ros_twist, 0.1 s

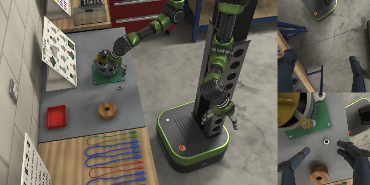R 515 -139 116, -3 1 -100, -93 38 3, 68, tips 0 -44 145, 12 42 146, -12 42 147. L 198 481 256, 0 0 -100, -81 59 0, 126, tips 0 75 145, 12 -74 147, -12 -74 147. Base. Camera 798 1129 1439, -20 -62 -76, -94 34 -3

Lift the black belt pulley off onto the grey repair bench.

right_twist: {linear: {x: 0.025, y: -0.154, z: 0.162}, angular: {x: 0.00, y: 0.00, z: -0.07}}
right_gripper: {position: 0.068}
right_thumb: {thumb_x: 0.000, thumb_y: 0.000, thumb_z: 0.000}
right_index: {index_x: 0.000, index_y: 0.000, index_z: 0.000}
right_middle: {middle_x: 0.000, middle_y: 0.000, middle_z: 0.000}
left_twist: {linear: {x: 0.000, y: 0.000, z: 0.000}, angular: {x: 0.00, y: 0.00, z: 0.00}}
left_gripper: {position: 0.126}
left_thumb: {thumb_x: 0.000, thumb_y: 0.000, thumb_z: 0.000}
left_index: {index_x: 0.000, index_y: 0.000, index_z: 0.000}
left_middle: {middle_x: 0.000, middle_y: 0.000, middle_z: 0.000}
cmd_vel: {linear: {x: 0.000, y: 0.000}, angular: {z: 0.00}}
